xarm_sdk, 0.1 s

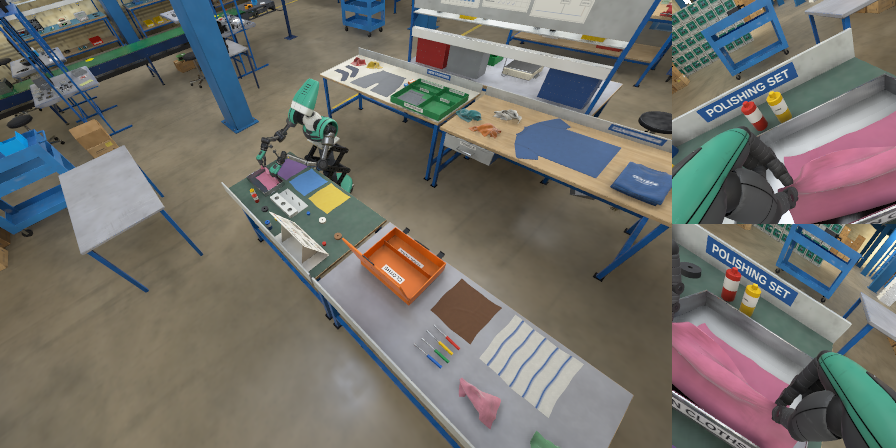R 587 -121 92, 8 18 -98, 100 4 9, 0, tips 15 45 124, 16 56 127, 6 45 63, -10 43 56, -22 42 51. L 609 65 94, 9 -22 -97, -100 -2 -9, 0, tips 16 -39 123, 16 -54 124, 7 -45 63, -11 -43 56, -22 -42 51. Base. Camera 1342 1902 1656, -36 -52 -78, -72 68 -12
right.set_servo_cartesian([587.4, -120.7, 92.1, 174.8, -10.2, 93.3])
right.set_gripper_position(0)
right.move_thumb(15.5, 44.6, 123.8)
right.move_index(15.8, 56.4, 126.8)
right.move_middle(6.2, 44.9, 62.8)
right.move_ring(-10.1, 42.8, 55.7)
right.move_little(-21.8, 41.8, 50.9)
left.set_servo_cartesian([609.4, 65.1, 93.9, -174.9, -12.8, -89.8])
left.set_gripper_position(0)
left.move_thumb(16.0, -38.7, 123.0)
left.move_index(16.5, -54.2, 123.8)
left.move_middle(6.6, -44.9, 62.5)
left.move_ring(-10.5, -43.2, 55.8)
left.move_little(-22.1, -42.2, 51.3)
base.move(0.0, 0.0, 0.0)

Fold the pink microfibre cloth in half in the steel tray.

right.set_servo_cartesian([601.3, -121.5, 84.5, 175.4, -10.2, 93.2])
right.move_thumb(21.2, 84.3, 98.5)
right.move_index(25.7, 10.2, 97.1)
right.move_middle(6.1, 44.9, 62.7)
right.move_ring(-10.2, 43.0, 55.3)
right.move_little(-21.1, 41.0, 51.2)
left.set_servo_cartesian([623.4, 64.6, 86.4, -175.5, -12.8, -89.7])
left.move_thumb(17.2, -51.0, 118.5)
left.move_index(18.5, -42.2, 118.8)
left.move_middle(6.6, -45.0, 62.8)
left.move_ring(-10.7, -43.5, 55.4)
left.move_little(-21.7, -42.2, 51.3)
